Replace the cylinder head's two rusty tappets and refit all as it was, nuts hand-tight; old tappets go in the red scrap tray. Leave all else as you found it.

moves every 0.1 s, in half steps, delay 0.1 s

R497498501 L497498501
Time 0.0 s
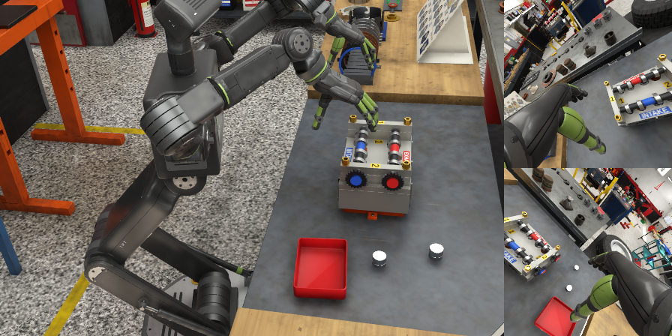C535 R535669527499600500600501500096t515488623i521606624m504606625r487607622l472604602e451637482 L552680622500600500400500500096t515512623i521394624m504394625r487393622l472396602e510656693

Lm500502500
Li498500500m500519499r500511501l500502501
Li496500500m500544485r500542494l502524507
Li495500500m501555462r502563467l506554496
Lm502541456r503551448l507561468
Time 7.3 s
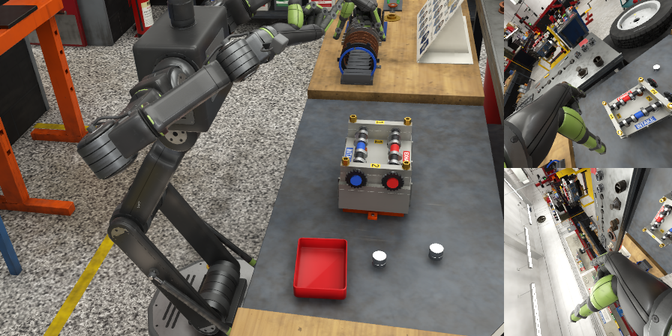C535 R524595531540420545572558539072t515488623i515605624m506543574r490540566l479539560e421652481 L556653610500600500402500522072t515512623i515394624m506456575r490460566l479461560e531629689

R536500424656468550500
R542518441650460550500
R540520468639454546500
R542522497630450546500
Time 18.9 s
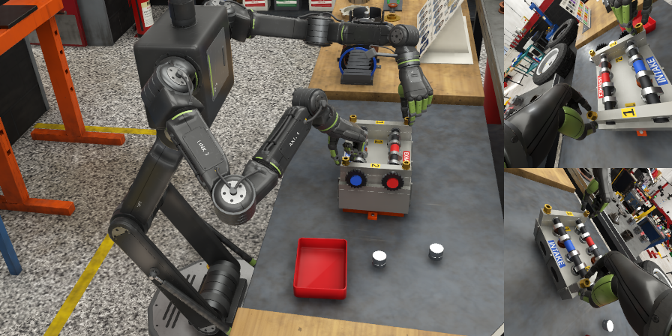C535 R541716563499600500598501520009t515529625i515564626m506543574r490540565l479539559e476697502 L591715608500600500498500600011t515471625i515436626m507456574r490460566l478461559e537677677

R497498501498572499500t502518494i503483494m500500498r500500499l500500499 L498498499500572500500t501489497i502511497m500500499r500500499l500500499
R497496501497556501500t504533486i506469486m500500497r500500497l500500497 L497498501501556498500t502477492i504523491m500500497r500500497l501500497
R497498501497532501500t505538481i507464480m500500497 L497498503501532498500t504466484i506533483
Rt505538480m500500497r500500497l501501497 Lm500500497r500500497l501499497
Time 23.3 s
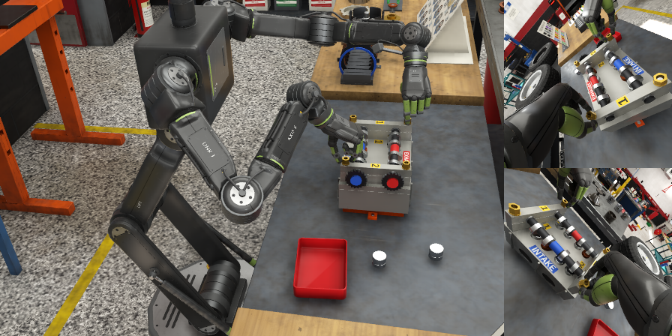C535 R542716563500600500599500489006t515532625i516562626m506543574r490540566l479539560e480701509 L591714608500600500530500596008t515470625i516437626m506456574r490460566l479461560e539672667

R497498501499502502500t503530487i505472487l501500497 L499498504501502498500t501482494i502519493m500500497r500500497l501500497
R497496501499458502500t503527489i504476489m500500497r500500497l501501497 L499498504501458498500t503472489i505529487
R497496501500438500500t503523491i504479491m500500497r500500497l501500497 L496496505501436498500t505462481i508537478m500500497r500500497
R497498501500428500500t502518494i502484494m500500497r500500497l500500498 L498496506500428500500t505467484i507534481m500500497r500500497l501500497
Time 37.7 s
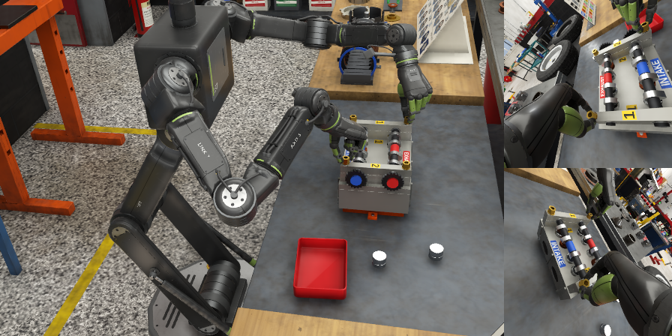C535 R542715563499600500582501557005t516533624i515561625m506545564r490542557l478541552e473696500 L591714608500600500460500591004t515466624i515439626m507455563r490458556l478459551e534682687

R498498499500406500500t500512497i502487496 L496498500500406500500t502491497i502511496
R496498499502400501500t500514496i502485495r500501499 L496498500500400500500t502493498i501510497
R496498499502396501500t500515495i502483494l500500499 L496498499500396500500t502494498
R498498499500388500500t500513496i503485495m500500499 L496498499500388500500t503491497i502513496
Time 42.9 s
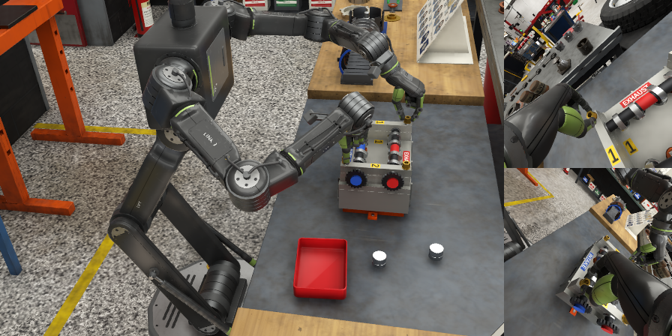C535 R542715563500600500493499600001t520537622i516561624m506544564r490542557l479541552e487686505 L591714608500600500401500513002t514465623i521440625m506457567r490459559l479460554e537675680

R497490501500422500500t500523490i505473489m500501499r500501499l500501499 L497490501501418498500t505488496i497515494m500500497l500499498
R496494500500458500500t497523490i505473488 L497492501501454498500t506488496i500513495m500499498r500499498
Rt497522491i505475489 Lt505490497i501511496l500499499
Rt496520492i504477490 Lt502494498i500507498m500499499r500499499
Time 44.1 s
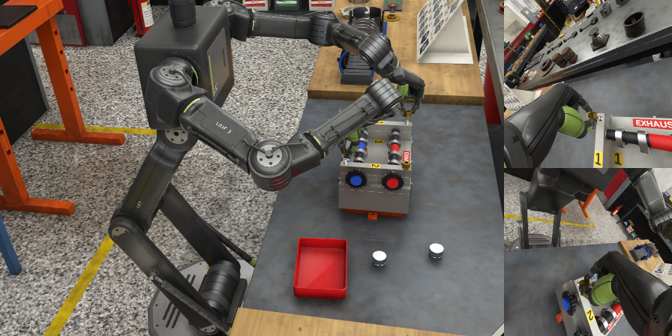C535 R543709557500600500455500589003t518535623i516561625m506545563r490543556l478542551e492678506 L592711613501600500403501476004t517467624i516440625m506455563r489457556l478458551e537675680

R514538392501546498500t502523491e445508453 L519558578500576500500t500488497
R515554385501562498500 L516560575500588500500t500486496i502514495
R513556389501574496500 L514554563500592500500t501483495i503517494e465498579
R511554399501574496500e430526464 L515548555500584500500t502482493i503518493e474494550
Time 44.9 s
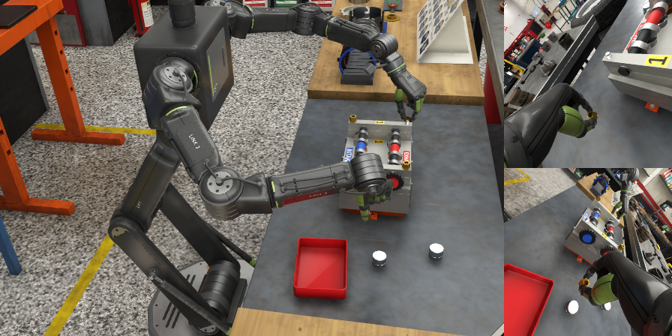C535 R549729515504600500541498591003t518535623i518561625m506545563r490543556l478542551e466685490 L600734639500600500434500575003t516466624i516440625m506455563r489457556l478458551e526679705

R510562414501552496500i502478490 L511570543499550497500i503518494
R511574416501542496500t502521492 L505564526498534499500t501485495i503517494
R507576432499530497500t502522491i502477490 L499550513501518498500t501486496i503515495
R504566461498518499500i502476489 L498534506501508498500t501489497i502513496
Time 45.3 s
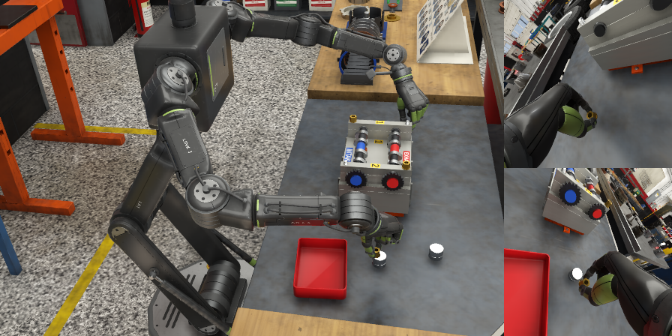C535 R552744497505600500570497571003t518535623i519561625m506545563r490543556l478542551e462689491 L602749646500600500460501592004t516466624i516440625m506455562r489457556l478458551e527687699

R501548486498510499500 L499518502t500494498i500507498
R500530500 L497508501t500499500i499500500
R497516501t501512496i502488496 Lt500502500i500498500
R499508502t499500500i500500501 Lt500504500i500496500
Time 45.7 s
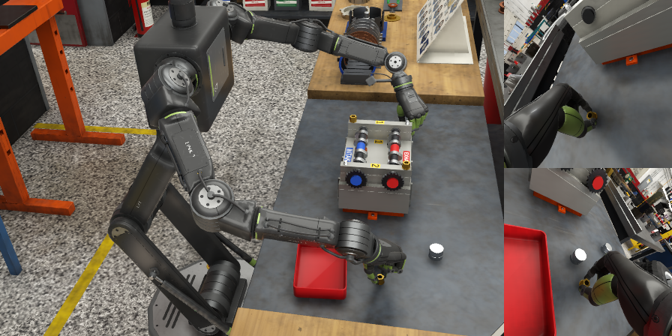C535 R553753493505600499575497567003t518535623i516560624m506545563r490543556l478542551e463693493 L602752647501600500462501593006t516467624i515438626m506455562r489457556l478458551e527688698

Rt500498500i500502500
Rt500497500i500503500
Li500498500m500501505r500501504l500502504
Lt500501500m500501504r500501503l500501503
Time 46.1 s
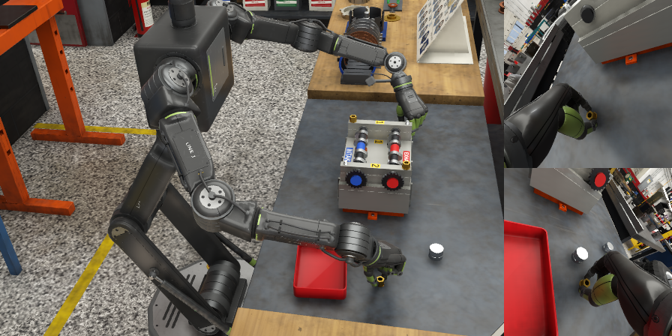C535 R553754493505600499574497567007t518532623i515564625m506545563r490543556l478542551e463693493 L602753647501600500462501593011t516471624i515435626m506455563r489457556l478458551e527688698

Rt499497500m500499503r500499502l500499502 Lm500501508r500502506l501502506
Rt498497501m500500504r500497503l500499503 Lt499501500l501500503
Rt498497501i500501500m500499508r500498506l501497504 Ll500500503
R497496501r500499504l501499505 L497496501m500500502r500500502l500500502
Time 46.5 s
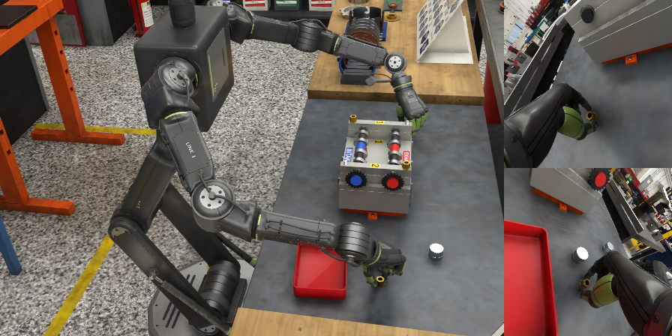C535 R553754493505600499574497567010t517529624i515565625m506544566r490540559l478541553e463693493 L602753647501600500462501593011t515472624i516434626m506457571r490460562l478460557e527688698

Rt499499500m500501504r500500503 Lm500500502r500500502
Rm500500502r500500502l500500503 Lm500500502
Rm500500502r500500502 Lm500500502r500500502l501500501
Rm500499503r500500502l500500502 Lm500499502
R499494502m500500502r500500502 L497494501r500500502
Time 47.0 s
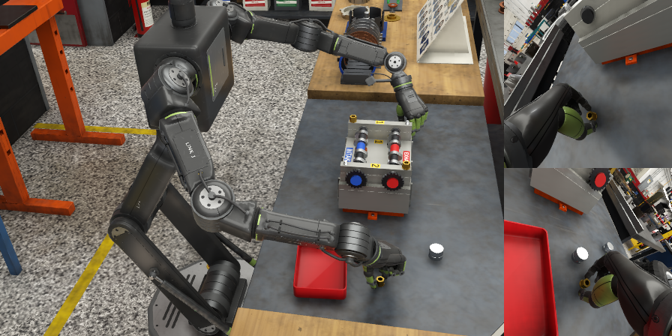C535 R553754493505600499574497567012t515528624i516566625m506544572r490540564l479539558e463693493 L602752647501600500462501593012t515472624i516434626m506457573r490460565l478460559e527688698

R499476504500502500500 L497480501
R500454511500506500500r500500501 L494460500500502500500
R512432535500516500500 L482438491500506500500
R524422561502528501500t500498500i500502500e495470485 L467422481500510500500t500502501i499499500e499464530
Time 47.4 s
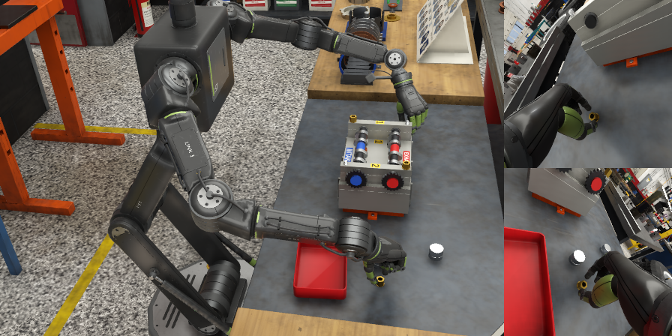C535 R553748495505600499577497564012t515528624i516566625m506544574r490540565l479539559e461690490 L601747646501600500463500593012t515472624i516434626m507456575r490460566l479460559e527685701

R530424576502542501500 L451422472500514500500
R533430581502552501500 L442428467500518500500t500502500
R531438581502560501500e524500509 L439436463499524502500
R530446576502568501500e540508520 L440440462499528502500
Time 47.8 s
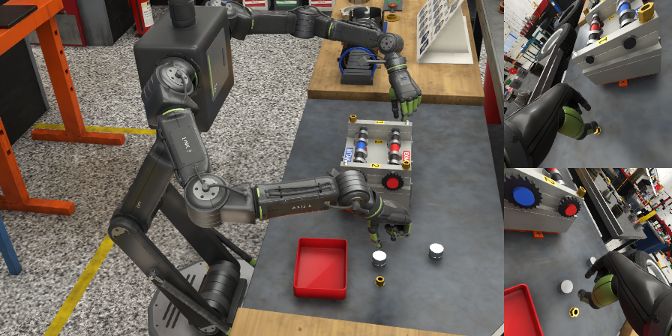C535 R560732511504600498593497537015t515526624i516567625m506544574r490540566l479539559e463686489 L591731640502600500474500597014t515474625i515433626m507456575r490460566l479460559e525678707

R530450572503572503500 L434444459499532502500
R533444575504580501500 L427440456500536500500
R536440583502584501500 L422436452500538500500
R539434593502584501500 L417434448499534502500
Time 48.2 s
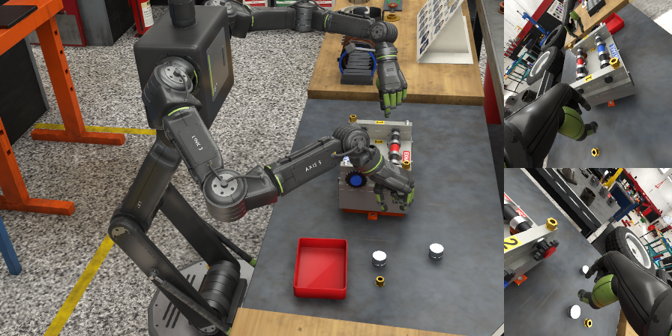C535 R567722527501600499598499483015t515526624i516568625m506544574r490540566l479539559e478688498 L576719630502600500499500600015t515474624i515433626m507456575r490460566l479460559e526675708

R541434600501576503500 L416440450499528502500
R539442597499558502500 L423450455499520502500
R534456588499540502500 L432462459499514502500e511484487
R523482563500524500500 L450484468499508502500
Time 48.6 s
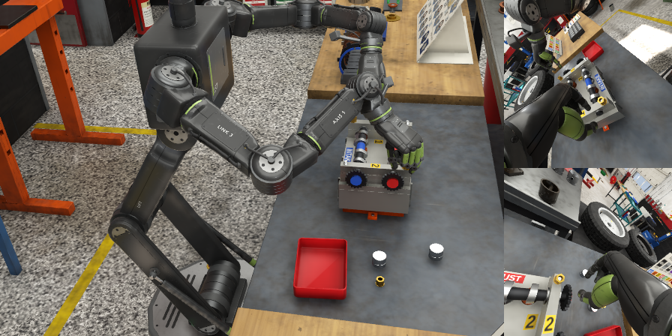C535 R576709548500600499579500438015t515526624i516568625m506544574r490540566l479539559e500684520 L560707620501600500518500598015t515474624i515433626m507456575r490460566l479460559e528671706

R513502537500512500500 L468502479500504500500
R503508514 L485506490500502500500
R499502502
hold
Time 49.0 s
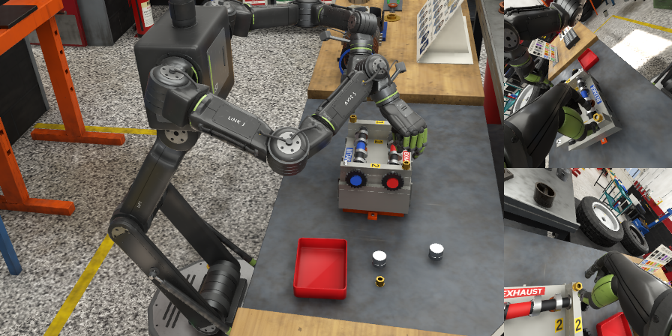C535 R578709555499600499573500432015t515526624i516568625m506544574r490540566l479539559e504684526 L554707616501600500521500598015t515474624i515433626m507456575r490460566l479460559e528672705

hold
hold
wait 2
R497500497 L497500497
Re501494498
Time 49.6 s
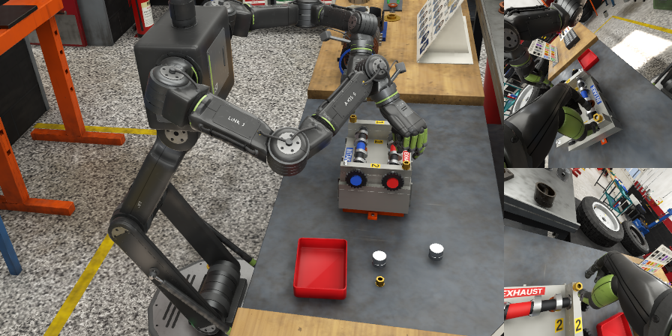C535 R579709555499600500573500432015t515526624i516568625m506544574r490540566l479539559e503684525 L554707616501600500521500598015t515474624i515433626m507456575r490460566l479460559e528672705

hold
hold
R496500500 L498502499
R495514502503502499500 L498516499502502501500
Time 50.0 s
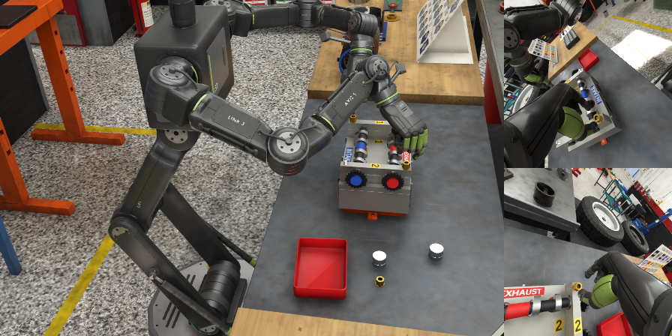C535 R578709555499600500573500432015t515526624i516568625m506544574r490540566l479539559e503683525 L554708616501600500521500598015t515474624i515433626m507456575r490460566l479460559e528672705

R495530502 L498530499502504501500
R496532500 L498532499
R496526499t500505500i500496500 L498526499t500495500i500506500
R496516499 L498516499
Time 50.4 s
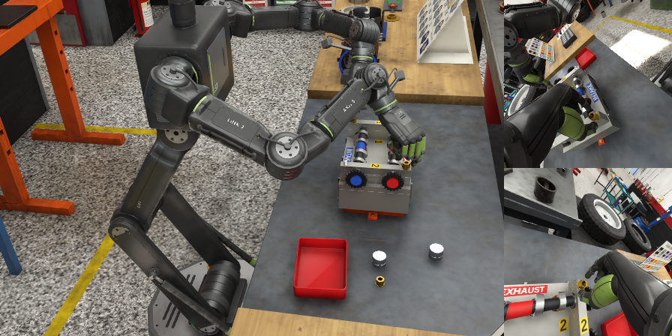C535 R578715555499600501573501431014t515527624i516567625m506544574r490540566l479539559e502687525 L555714616500600500522500597014t515473624i515434626m507456575r490460566l479460559e528675704

R498508499501496498500t500505500 L496508499500496500500t500495500i501506500
R498500499501480498500t500504500i500496500 L496502499500480500500t501500500i500503499
R496500499500462500500t500505499i500495499 L498498499500462500500t501492498i502511497m500500498r500500499
R496498499500452500500t502523491i504477491m500500498r500501498l500500498 L498496499500452500500t502482494i504520492m500500497r500500497l500500498
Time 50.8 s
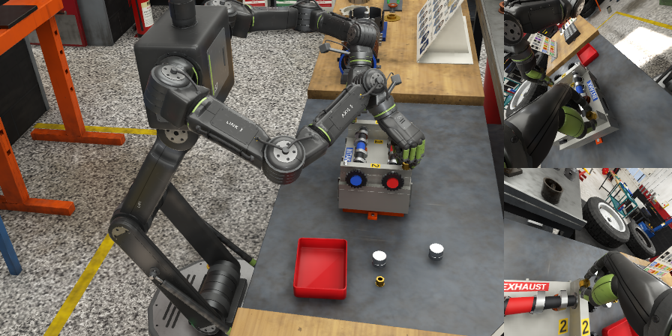C535 R578717555500600501582500443006t516532624i516563625m506544574r490540566l479539559e500688522 L555716616500600500508500600006t515469624i515439625m507456574r490460566l479460559e527675707

R496498499500446500500t504535483i507466482m500500497r500500497 L497498501501446498500t503473489i506528487m500500497
R498498499501440498500i506466482m500500497l501500497e476494458 L497498501501440498500m500500497r500500497l501500497
R497496501501434498500t505535482i506464480m500500497r500500497 L497496501500434500500i504527488m500500497r500500497
R496496499500424500500t505534482i507466481m500500497r500500497l501501498 L497498501500422500500t504476491i505526489m500500497l501499498e494524500
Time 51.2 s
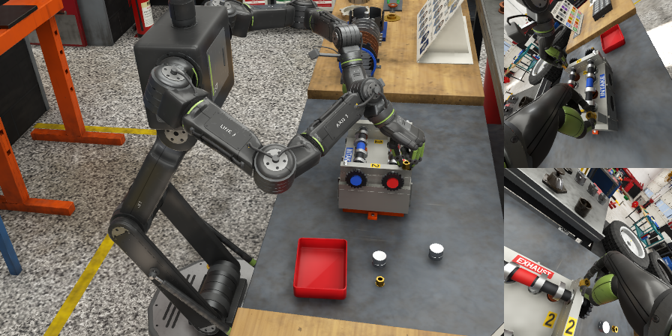C535 R578717555500600500599500483002t515535623i516561625m507544570r491540562l479540557e494687513 L555716616500600501465499594003t515466623i516440625m507456570r490460562l479460556e524674710

R496498499500416500500t504531485i506468484m500500497l500500498 L497498501500412500500t503479492i504524490m500500497r500500497l500500498
R496498499500412500500t504527488i506472487m500500497r500500497l500500498e486482475 L497498501500404500500t503483494i503520492m500500497l500500498
R496498499500410500500t503524490i505475489m500500497l500500498 L496498500501400498500t503489496i501515494m500500497r500499497l500500498
R498498499502408501500t503520492i504477491m500500497r500501497l500501498 L496498499501406498500t502493498i499509497r500500498
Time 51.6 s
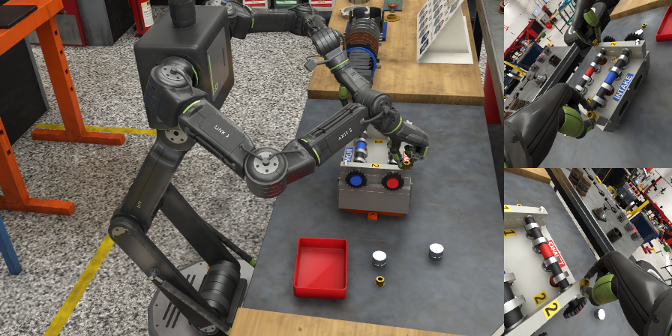C535 R578717555500600500589500545002t515536623i515561625m507544567r491540559l479540554e491684508 L555716616500600500414500550004t515466623i517440625m507456566r490460559l479460554e527680704

R498498499502406501500t503517493i504480492m500500497l500501498 L496498500500432500500t500498499i501503499m500500501r500500501l500500501
R497498501501406498500t502515495i503483494m500500497r499501498l500501498 L496498500502458501500t499501500i501499500m500500502
R497498501501410498500t501514495m500501498r499501499 L497498501502502501500t500503500i501497500
R496498500500414500500t502516494i503481492l500501499 L497498501502550501500t500505500i501495500m500500501r500500501
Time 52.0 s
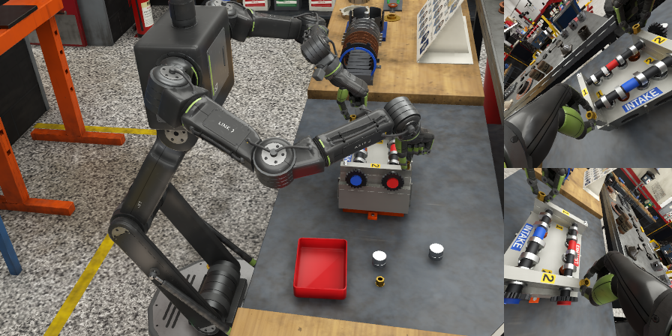C535 R578717554501600501541499591003t516535623i516561625m507544563r490541557l478541552e499680516 L555716615501600500403501523007t514469624i517438626m507456568r490460560l478460554e529682697

R496498500498422499500t501513495i502485494 L497498503500578500500t501506501i500494500m500500503r500500502l500500502
R496498500498444499500t501505499i501494499 L497498503500590500500t501504501i499496500m500501505r500499503e475472559
R496498500500468500500t501499500i500501500m500499500l500499500 L497498501500594500500i498498500r500499503
R496498499500496500500t501498500i500504500 L498496499498590499500i498500500m500500503r500500502l500500502
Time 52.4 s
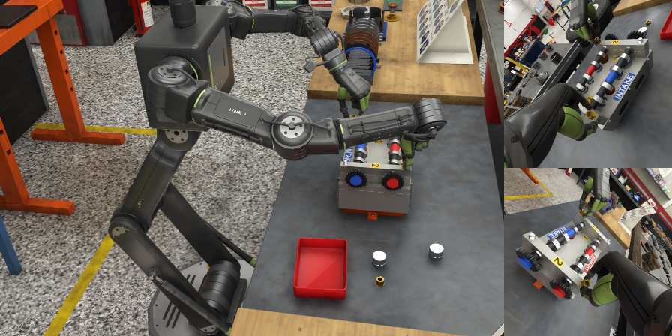C535 R578717555500600501500499600005t515533624i516562625m507545563r490542556l478542551e508673528 L554716616500600502434499575015t515474624i517432626m507457572r490459563l478460556e525677709

R496498499498532499500t500496500i500505500 L501494498497580501500r500500502
R494498498498558499500 L501494498497572501500m500500502r500500502
R494498498501568498500t500497500i500501500m500500501r500499501l501500501e452534432 L499496497498568499500r500500502l501500501
R496498499503576499500t500497500i500501500m500499506r500499504l501499504 L499498497500576500500
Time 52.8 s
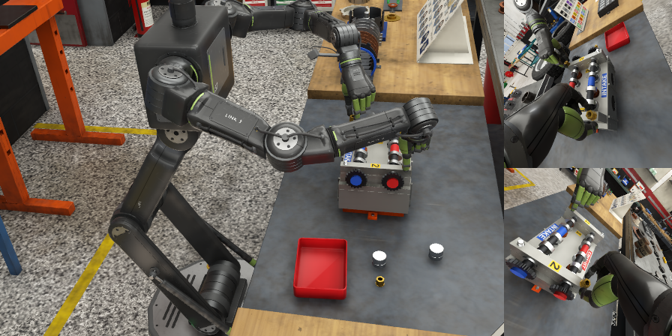C535 R578717554501600500534500594011t515529624i516566625m507544563r490541557l478541552e500679517 L555716616500600500484500599015t515474624i515432626m507457574r490459565l478460558e525676709

R497498501502588501500i499501500m500500507l501499503 L498498499500588500500
R497498503502594501500t500498501m500500506r500501505l500499505e460536470 L498498499500594500500t500495500i500506500l500501501
R497498503500596500500m499500505r500500505e474558501 L498498499500598500500
R497498501500600500500r500499505l500499504e487566527 L498498499500598500500t500495500i500506500
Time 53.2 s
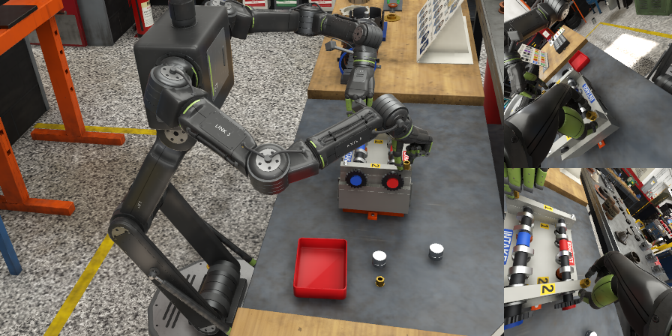C535 R578717555500600500585500553014t515526624i515567625m507543571r490541563l478539557e492687510 L555715616500600501549499587009t515471625i515436626m507457574r490460566l478461559e531677698

R499496502502606501500l501500502 L498498499500580500500t500497499i500505499
R499496502502612501500t500504500i500498500m500501502l501500502 L498498499500554500500t501487496i502515495m500500498r500500498l501500499
R497498503499616502500t500506500i500496501 L497500503500492500500t502478491i504523490m500500497r500500497l501500497
R499498504497618501500 L499498504501426498500t502478492m500500497e477502564
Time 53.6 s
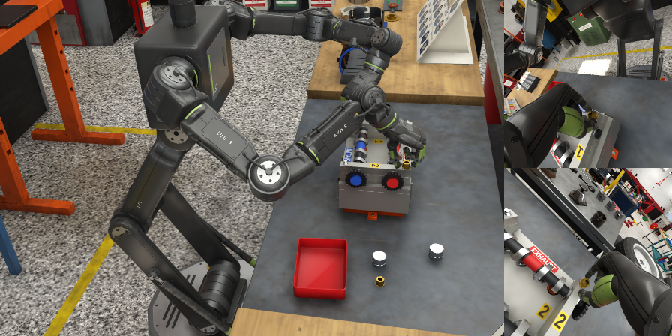C535 R578717554500600502597501475010t515529625i515566625m506544573r490540566l479539560e494694519 L555716615500600501575500566004t515467624i516441625m507457573r490460565l479461558e534677690

R498494506497596501500i500495500m500500501 L498498506501392498500t503475491i505523490m500500497r500500497l501500497
R496496505497564501500t500509497i501491497m500499500l500500499 L496498505498388499500t503475490i505525489m500500497r500500497
R498498499499514502500t502520493i503480493m500500497r500500497l500500497 L497498503498394499500t504477491i505524490m500500497l501499498
R496500499499458502500t503525490i505475489m500500497 L496498500500402500500t504481493i504521491m500500497r500500497l500500498
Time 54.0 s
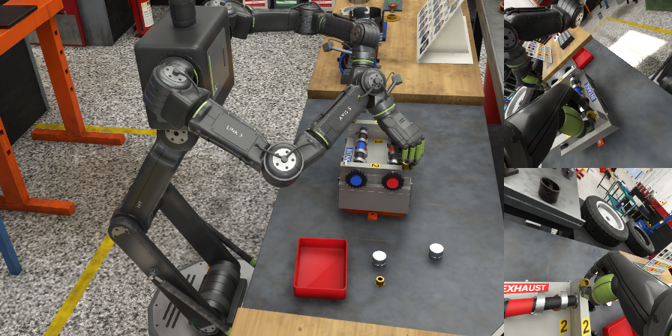C535 R578717555500600501576501435003t515535624i515562625m506543573r490540565l479539559e500694528 L555716616500600500507500600003t514465623i515440625m507457569r490460561l479461555e527676706

R497498497500422500500t504526490i505474489m500500497r500500497 L496498500500408500500t503488496i503515494m500500497l500500498
R496498499500408500500m500500497r500500497l501501498 L494498498500408500500t502491497i502512496m500500497r500499497l500500498e484534507
R496498499500406500500t502524490i504477490m500500497l501501498 L494498500501406498500t502493498i502510497m500500497l500499498e492558482
R496498499501402498500t501520492i504480492m500500497r500500497l501501498 L496498499501402498500t503492498i502511497m500500497r500499498
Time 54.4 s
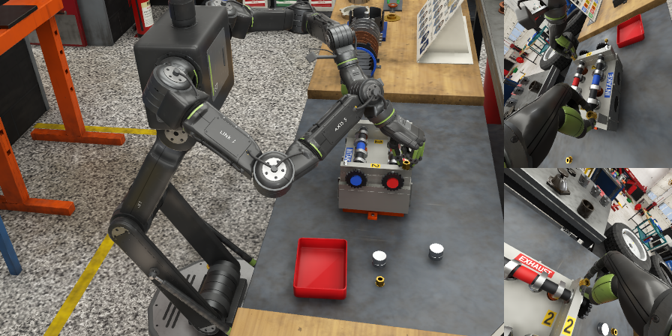C535 R578717555499600500600501491002t516535624i518561625m506544569r490540561l479540555e493694517 L555716616500600501442499582004t514466623i516439625m507456566r490459558l479460552e523681709

R496498500501398498500t501515494i500484494m500500497r500500497l500500498 L496498499499398497500t503489497i502516495m500499498r499499498l500499499
R497498501501398498500t506512496i495487495m500500497l500500498e501468477 L496498499498402499500t502491497i501512496r500499499
R498498499500398500500t507511497i498487496m500500497r500501497l500500498 L496498499498424499500t500497499i500503499m500500501r500500501
R499498497500400500500i501488496m500500497l500501498 L496498499501448498500t499501500i500498500l500501501
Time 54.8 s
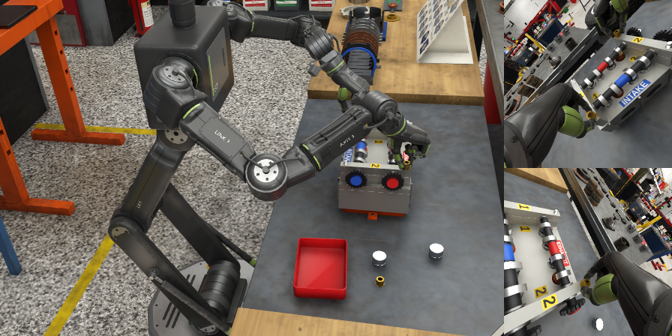C535 R578717555500600500579500562003t515535624i515562625m506544565r490540558l479540553e493688512 L555715616500600500404500528005t514467624i516440625m507456564r490458557l479459551e527687698

R498498499502402501500t503511496i502488496 L496498500503496499500t500503500i500496500
R497498501501404498500t500509497i502490497m500501498r500501499l500501499 L496498500502552501500t501504500i500495500
R495498502501412498500t499506498i501492498m500501499 L499498504500584500500i500496500
R495498502500432500500t499502500i500497500m500500501 L499498504498594499500t501503500i500497500m500501503r500500502l501500502e477464564
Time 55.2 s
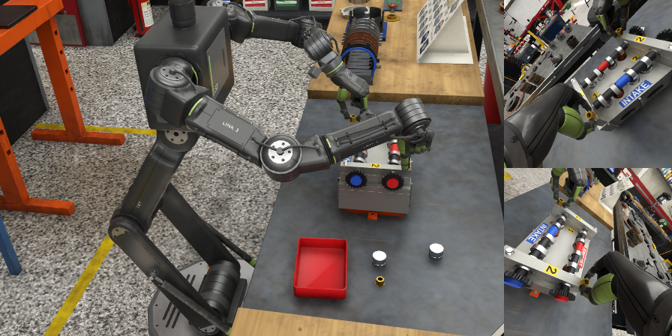C535 R578717554501600502522498598003t517535624i515562625m506545563r490541557l478541551e503680522 L555716616500600501414500551011t514471624i516434625m507456565r490459558l478460552e525685703

R496498500498450499500t501499500i500501500r500499501l500499501 L497496501498598499500m499500506r500502503l500500503
R496498500498490499500t501497500i500503500 L498494499498592499500t501502501m499500506r500501506
R496500499498536499500t501494500i500505500 L498496499497580501500m500500503l500499504
R497500497500562500500t499494500i500504500m500499505r500500502l501499502e455540439 L499496497497570501500m500500502l500500503
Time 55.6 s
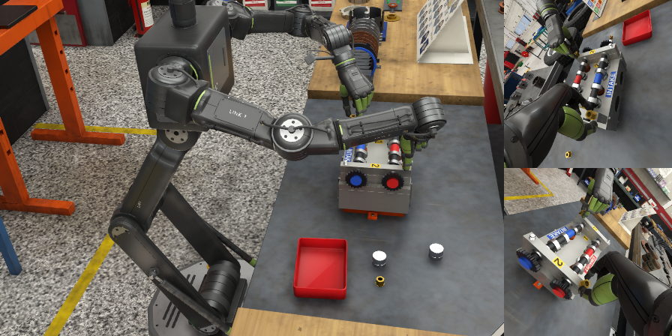C535 R578717555500600501514499599009t517531624i515565626m506544564r490540558l478541552e505678524 L554716616500600501464499593014t515473624i516433625m506457571r491460563l478460556e523680709

R495498496500572500500t498495500m500500505r500501505l501498503 L499496497498572499500m500500502r500500502
R496498500500584500500m500500503r500500505l501499505 L499498497500584500500m500500502l500500501
R497500503502594501500m500500502e455554472 L498500499500594500500t500495500i500503500m500500503l501501502
R498498506503602499500t499500500m500500502r500500502l500500503e466578510 L498498499500604500500t500494500i500504500r500500501
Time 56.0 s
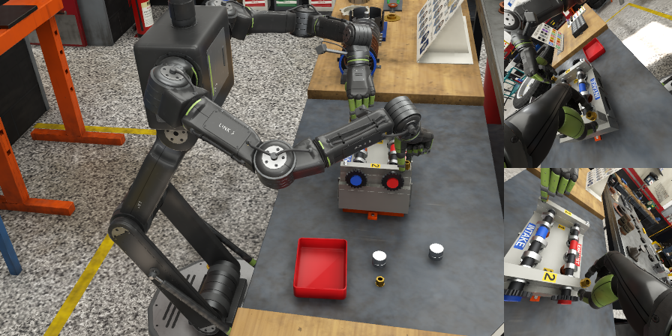C535 R578717554500600500567500574014t516526624i515568626m507544569r491540563l479539557e494687513 L555716616500600501523499597013t515473625i516433625m507457573r491460565l478460558e527680703

R497496501500610500500r500500502e479576532 L498498499500610500500t500494500i500505500
R498496499500616500500m500500502l500500502 L498498499500596500500i500505500
R498496499500620500500t500502500i500497500m500500504r499500502 L498498499500568500500t500492498i500507498m500500499r500500499l500500499
R497496503499620502500t500504500i500494500 L497496501500538500500t502480493i503518493m500500497r500500497l500500498
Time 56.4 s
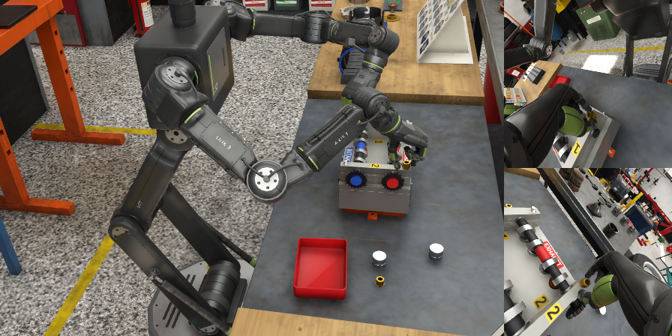C535 R578717554500600501600500499014t515526624i515567626m507543572r490540565l479539559e492699520 L555715616500600500579500561005t515467625i516438625m506457574r491460566l479461559e534679688

R498498506499620502500t500504500r500500501 L497498501t502474489i504523490l501500497
R498498506499598502500t500504500i500495500e543480555 Lt501480492i503517493m500500497r500500497
R497496503497570501500t500504500i500500499e537464527 Li503518494m500500497r500500497l501499497
R496496499497540501500t500505498i501491497l500500499 L496496500501500498500t501482494i503517494m500500497
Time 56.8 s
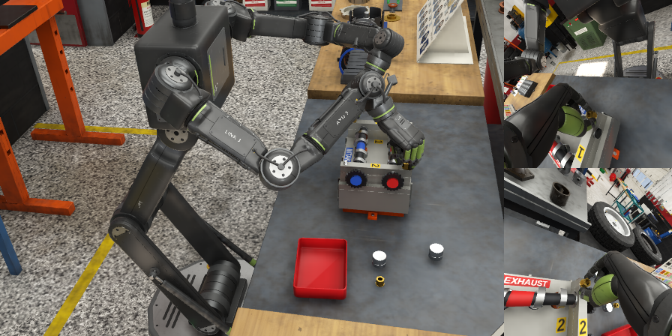C535 R578717555500600501575501434007t515531624i515563626m507543574r490540566l479539560e500696530 L555716616499600500583500556003t515465624i516439625m507457571r491460562l480461556e535679686

Rt501515495i503481493m500500497r500500497l500500498e511486504 Lm500500497r499500497l500500498
Rt503525489i506471487l501500497 Lt502484495i503515495m500500497r499500497l500500498
Rt505536481i509461478m500500497r500500497 Lt501487496i502512496m500500497l500500498
Ri508462478m500500497r500500497l501501497 Lt501490497i501509497m500500497r500499498l500499498
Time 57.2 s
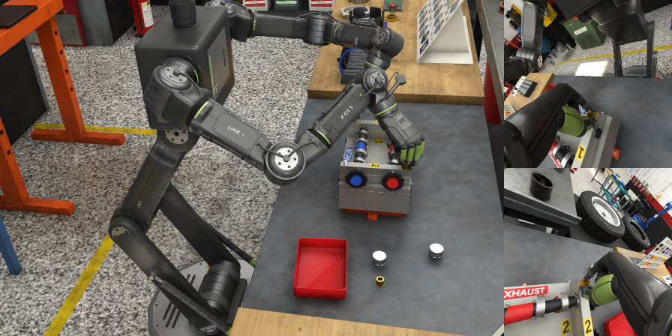C535 R578717555500600501570500429002t515534623i516560625m507544571r490540563l479539557e501694531 L555715616500600500583500556003t515466624i516439625m507457567r490460559l479460553e535679686

Rt505534482i508463479m500500497r500500497 Lt500493498i500506498m500500497r500499498
Rt504531485i507466482m500500497r500500497l500500498 Lt501494499i501504499m500499498l500499499
Rt503526488i506470485m500500497r500500497l500500498 L496498500t501495499i501504499r500498500
Rt502520492i505475489m500500497l500500498 Lm500499501l500500501
